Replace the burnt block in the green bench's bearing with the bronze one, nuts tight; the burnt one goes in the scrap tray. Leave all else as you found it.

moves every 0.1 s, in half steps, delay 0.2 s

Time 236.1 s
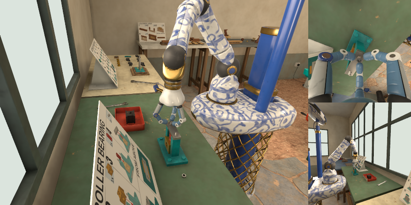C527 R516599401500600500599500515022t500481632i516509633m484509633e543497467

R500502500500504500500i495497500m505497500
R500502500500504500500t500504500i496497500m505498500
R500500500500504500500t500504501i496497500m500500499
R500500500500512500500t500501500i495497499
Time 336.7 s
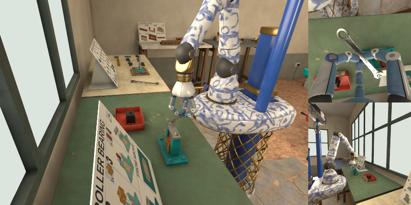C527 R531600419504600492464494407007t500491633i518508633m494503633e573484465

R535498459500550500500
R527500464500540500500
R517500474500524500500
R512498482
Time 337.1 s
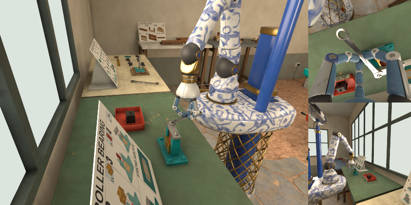C527 R535600414501600492436495423007t500491633i518507633m494502633e575484464

hold
hold
R511500478500514500500
R516500470500526500500
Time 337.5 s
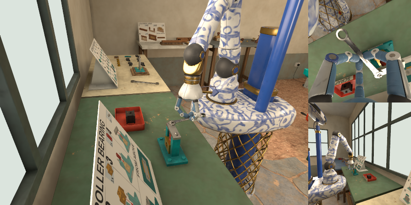C527 R536600413501600492434495425007t500491633i518508633m494502633e575484464

R514498472498520500500
hold
hold
hold
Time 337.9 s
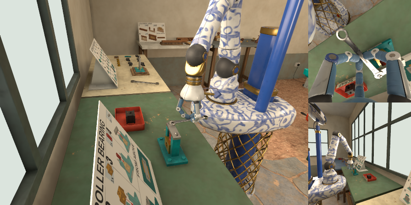C527 R537600411501600491425494434007t500491633i518508634m494502633e575484463

R509498479500512500500
R510498472500520500500
R509500475500516500500
hold
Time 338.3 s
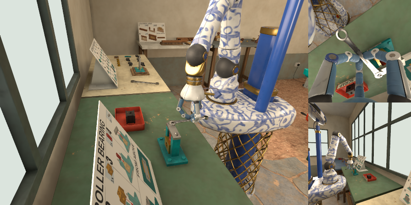C527 R537600410500600491422495438007t500491633i518507634m494503633e575484462

R506498483
hold
hold
R507498475500512502500
R508498469500520502500
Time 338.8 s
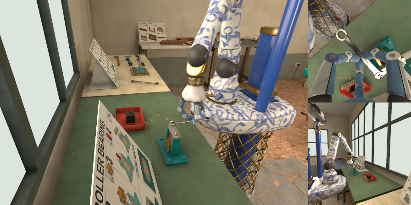C527 R538600409500600491419495441007t500491633i518507633m494503633e575484462

R508498469498516502500
hold
hold
R505498481498486500500
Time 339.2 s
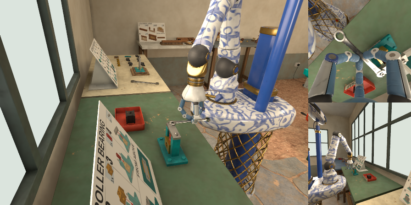C527 R538600409499600492414495449007t500491633i519506634m494503632e575484462

R501498494498470500500
R500498500498468502500
R499498506500474502500
R501498508500484500500
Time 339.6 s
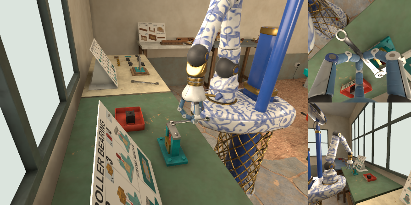C527 R538600409501600491423495437007t500491633i517508634m493502633e575484463

R503500508500492500500
R509500509
R513498508
R509498505
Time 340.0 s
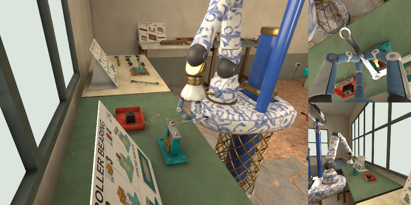C527 R538600411501600491430494429007t500492633i517510634m494503633e576484464

hold
hold
R505498505
R511498509
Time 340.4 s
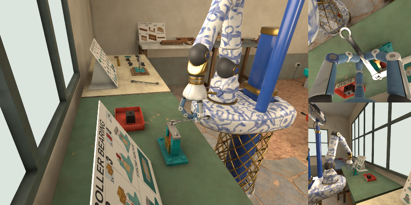C527 R540600412501600491430494429007t500492633i517510634m494503633e577484464

R515494508
R513490506
R509484507
R503480504500496500500
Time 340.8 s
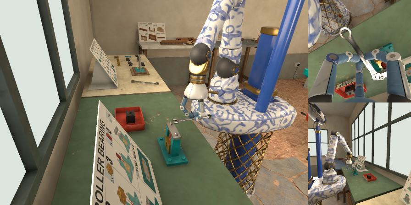C527 R542599413501600491430494429007t500492633i517510634m494503633e580483466

R482480500500472500500
R463486497500448500500
R457490494500440500500
R461494493500440500500
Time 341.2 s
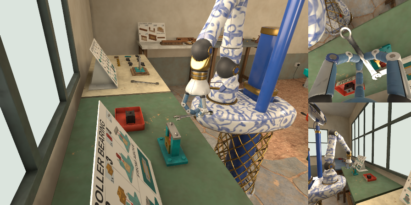C527 R540595414502600491440494420007t500492633i517510634m494503633e580483466

R465498495500442500500
R465502497498446502500
R467504496498452502500
R471504498500458500500
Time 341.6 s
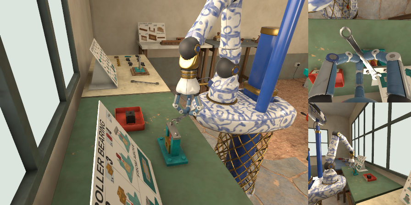C527 R532594413506600493481495402007t500492633i517510634m494503633e572485464

R476506499500464500500
R480508501500472502500
R488508500500484502500
R496510499
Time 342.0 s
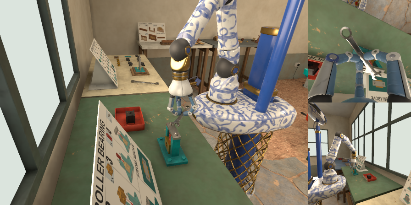C527 R525596412508600495513494401007t500492633i517510634m494503633e566486462

R500508498
hold
hold
hold
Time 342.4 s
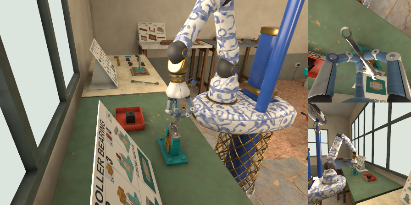C527 R525598412508600496516495401007t500492633i517510634m494503633e565487462

R504506497499500496500
R507512495499500494500
R505512491501500496500
R503506490
R501502490
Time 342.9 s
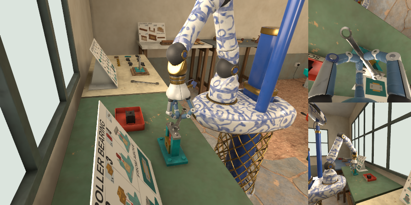C527 R526600411511599496515495401007t500492633i517510634m494503633e563488461

R498500488
R496500488498496500500
R494500489498494500500
R501500490500502500500
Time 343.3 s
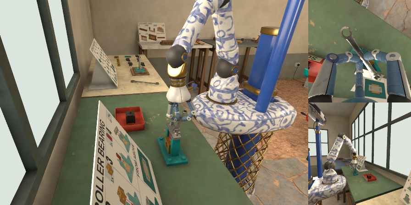C527 R526600409511599496516495401007t500492633i517510634m493503633e561489459

R507500489500510500500
R505498493500506500500
R498498498500498500500
hold
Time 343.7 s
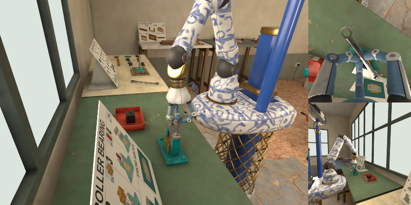C527 R526600407511599496514494401007t500492633i517510634m493503633e561489459

R498500500500498500500
hold
hold
R521500493500530502500
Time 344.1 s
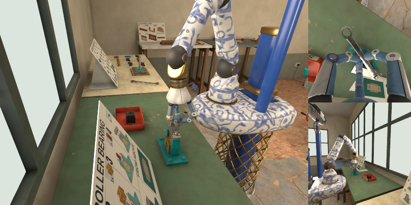C527 R526600407511599496516495401007t500492633i517510634m494503633e561489458

R544498484503560504500
R553498475504572501500
R548498469502574500500
R540500464500572500500
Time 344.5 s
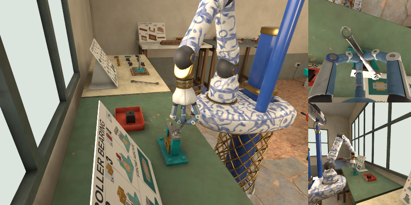C527 R533600403507600494480496402007t500492633i517510633m493503633e566487457

R535500461500570500500
R530500455502570498500
R525498450500570498500
R517498449500568500500
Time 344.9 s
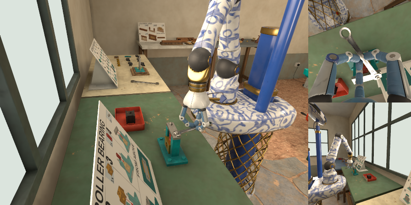C527 R540600394503600492433496426007t500492633i517510633m494503633e571487454

R511500448500566500500
R505500449500564500500
R499500450500564500500
R491500449498562500500
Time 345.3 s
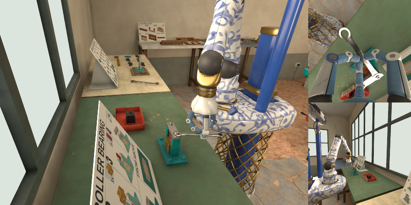C527 R542600383498600492404496473007t500492633i517509633m494503633e572489447

R487500449498560500500
R482500454500558500500
R478498457500556500500
R472498459500554500500
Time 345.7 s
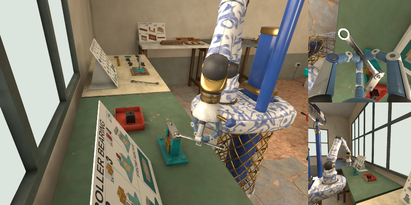C527 R539600374495600494401496517007t500492633i517509633m494503633e572493439

R469500462498552502500
R467500466498548502500
R464498471498546502500
R462500475500544500500
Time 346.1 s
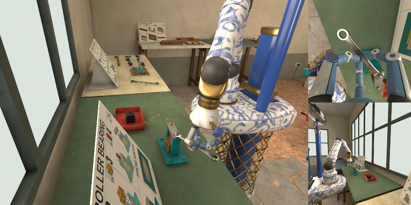C527 R535600369493600496412496548007t500492633i517509633m494503633e572496432

R463500479500540500500
R463500483500536502500
R462500485500536502500
R462500487498532502500
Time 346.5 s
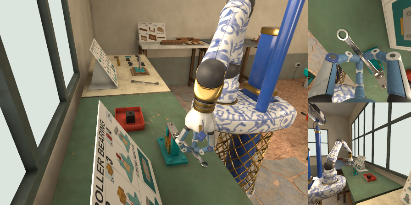C527 R530600365492600498430496571007t500492633i518508633m494503633e571500427

R464500491498528502500
R473500494
R479500497500506500500
hold
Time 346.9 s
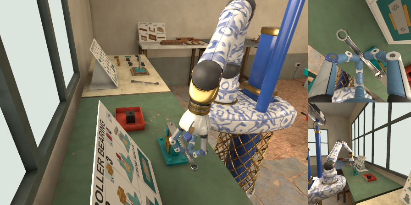C527 R527600363492600499444496583007t500492633i518508633m494503633e570502425

R482500498
R480500499500504502500
R473500498500512500500
R467500496500520500500
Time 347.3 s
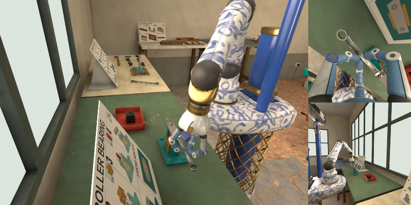C527 R526600363492600500446496584007t500492633i518508633m494503633e570502425

R469500496
R478500499500506502500
hold
hold
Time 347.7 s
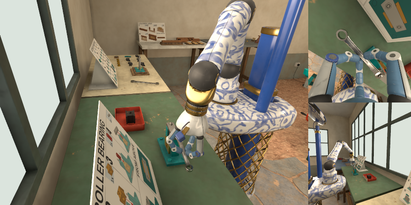C527 R525600363492600500452496588007t500491633i518508633m494503633e570503424

R470500500500512500500
R464500499500522500500
R466500501500518500500
hold
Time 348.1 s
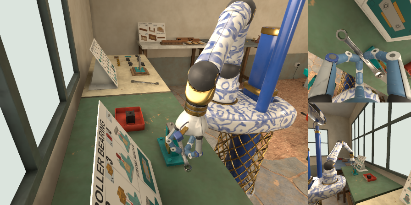C527 R523600363492600501460496592007t500491633i518508633m494503633e569504423

hold
R468500502500512500500
R462500501500520500500
R466500503500516502500
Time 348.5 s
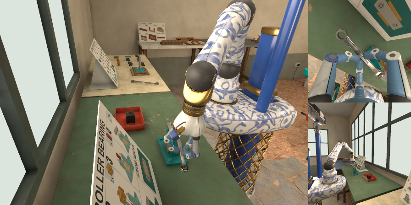C527 R522600363492600501464496593007t500491633i518508633m494503633e569505422

R474500504500508502500
hold
hold
R468500504500512500500
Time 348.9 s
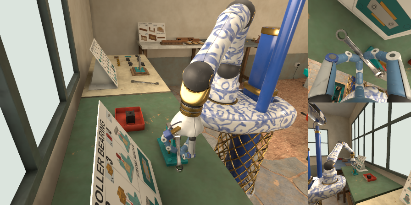C527 R521600362492600502470496595007t500491633i518508633m494503633e569505422

R462500505500522500500
R463500507500518502500
hold
hold
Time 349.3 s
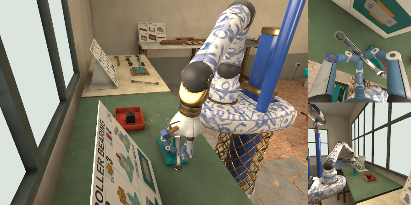C527 R521600362492600502478496598007t500491633i519507634m494503632e569506421

R478500505500486502500
R490500503500468502500
R499500504500466500500
R505500503500472500500
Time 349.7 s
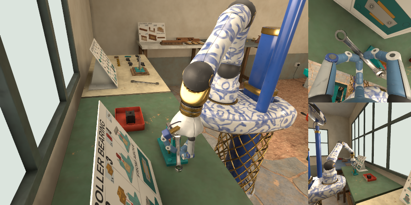C527 R521600362491600501467496594007t500491633i518508634m494502632e569505422

R506500501500482500500
R506500499502490500500t500505497m506498496
R505500493
R504500487m505498497
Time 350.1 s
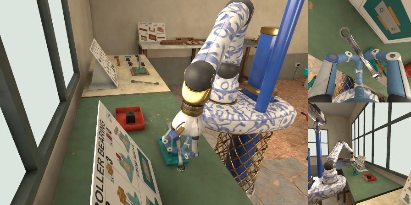C527 R522600362491600500454496589007t500492633i517509634m493502632e569504423

R501498490
R499498496
hold
hold
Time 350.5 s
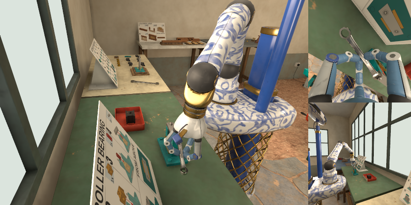C527 R523600360491600501453495588007t500492633i517510634m493502633e569505422

hold
R501498494
R504496487
R504494485
R504490485
R503486490
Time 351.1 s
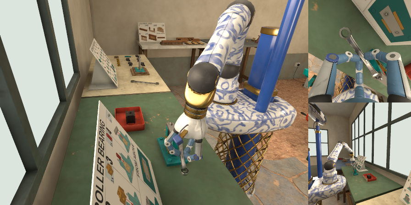C527 R523600359491600501453495588007t500492633i517510634m493502633e569506421

R501482494
R497482505
R490486515
R478482531
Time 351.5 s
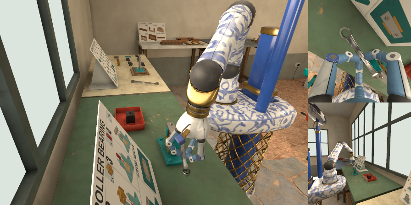C527 R524597357491600501453495588007t500492633i517510634m493502633e570506421

R468478549500504498500
R455480569498514498500
R443486585498522498500
R438494593500528498500
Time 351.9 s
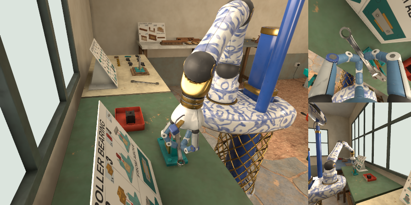C527 R518593365492600500456496590007t500492633i517510634m493502633e568501427

R433498600500532498500
R431498604500532498500
R431498604500532498500
R431500602500534498500
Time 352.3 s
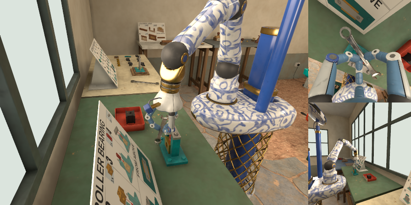C527 R505592386493600500476498597007t500492633i517510634m493502633e564497436

R431500604498534498500
R430498606498534498500
R431498604500534498500
R431500602500532498500
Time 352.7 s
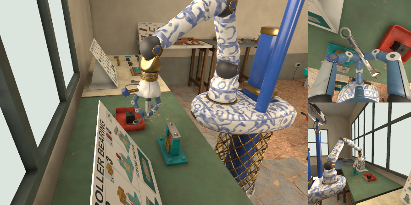C527 R488592412495600500504501600007t500492633i517510634m493502633e558496443

R431500604500532498500
R431498604500532498500
R431500602500532498500
R431500604500534498500
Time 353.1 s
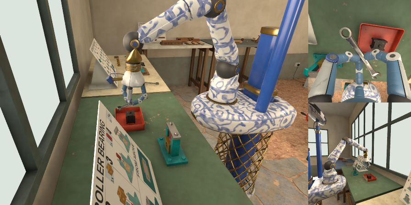C527 R475592432497600500526501597007t500492633i517510634m493502633e549499448

R431500604500534498500
R433504602502530500500
R435516600502526500500
R440536591504518501500
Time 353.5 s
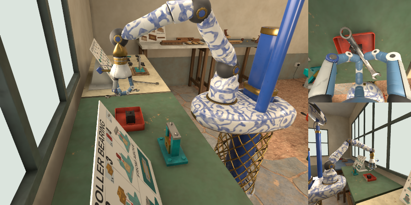C527 R459592457500600500551500586007t500492633i517510634m493502633e537506454

R445556584509510505500
R455570569511504507500
R467578553509502507500
R480582531
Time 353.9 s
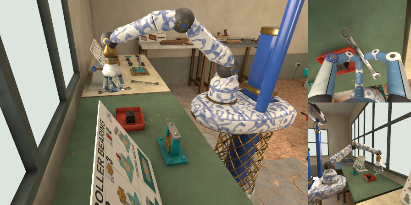C527 R448601474499600504559497581007t500492633i517510634m493502633e525517459

R490584514
R498570502502498502500
R502552500
R502530498
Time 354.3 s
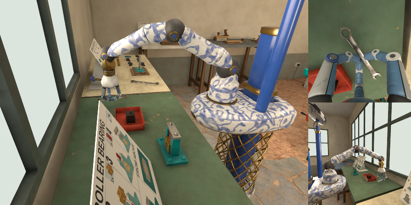C527 R444620480497600508560495580007t500492633i517510634m493502633e519526460

R500518498
R500510500
R500506500
hold
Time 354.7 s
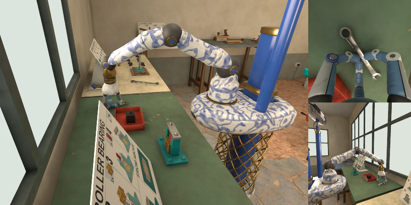C527 R444625480497600508559495580007t500492633i517510633m493502633e518528460

hold
Rt500502498i495497497m503499497
Rt500494500i499499498m495504499
Rt500485501i504502499m487509500
Rt500483501i506503500m485510501
Rt500485501i506504501
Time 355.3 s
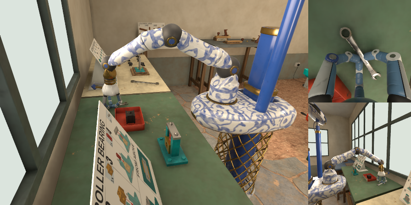C527 R444626480497600508559496580010t500489632i516510632m491504632e518528460

Rt500489500i503502500
Rt500493501m496502501
Rt500492502i499499499m499501500
Rt500500501i494496497m505497498
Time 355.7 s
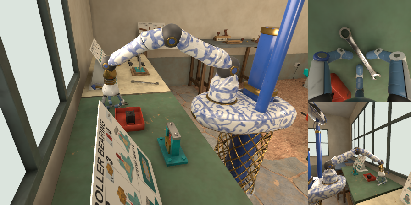C527 R444626480497600508559496580036t500472632i522513632m479512632e518528460

Rt500505499i489494494m510494494
Rt500508497i489494493m511493493
Rt500509496i493496496m507496496
Rt500500501i510505505m491506505
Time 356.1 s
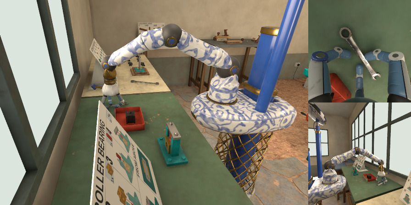C527 R444626480497600508559496580025t500473632i515509628m485509628e518528460

R500498500t500497503
Rt500496503
Ri505503503
R500498500i501501501
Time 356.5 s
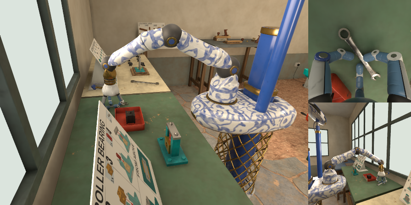C527 R444626480497600508559495580031t500475632i520511631m480512631e518528460

R500494500t500499501m499500501
R500486500
R500474500
R500458500496500501500
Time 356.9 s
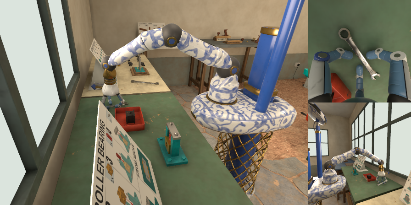C527 R444624480497600508559496580036t500474633i523513633m478513633e518527460

R500440500494500501500
R500422502493500507500
R502406502493500519500
R504394501493500537500
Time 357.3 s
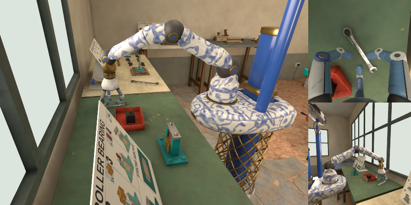C527 R444614480495600505559499581036t500474633i523513633m478513633e522520461

R506392501495500555500
R506390501499500567500
R508392501502500570500
R506406501503500564500
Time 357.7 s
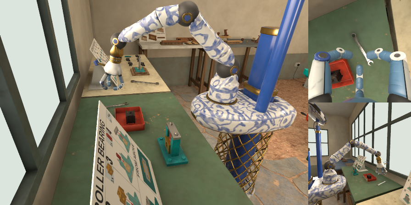C527 R444588480457590501554525580036t500474633i522513633m478513633e543498464

R505426503503502552500
R503446504501502540500
R502462502500500530500
R502470502501500522500
